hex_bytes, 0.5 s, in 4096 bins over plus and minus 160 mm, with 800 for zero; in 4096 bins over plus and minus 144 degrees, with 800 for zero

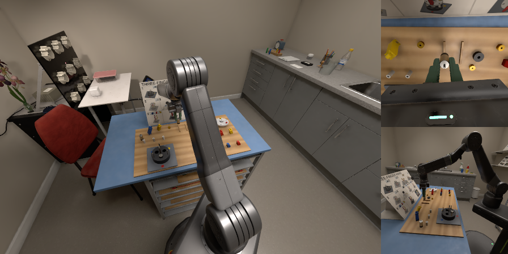R -82 580 705, 1 100 0, 94 0 34, 18. Base. Head 31 43. Camera 675, 0 68 73, 100 0 0

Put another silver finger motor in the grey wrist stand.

3DA3DE6317FF7FF79BFFF800800800800800
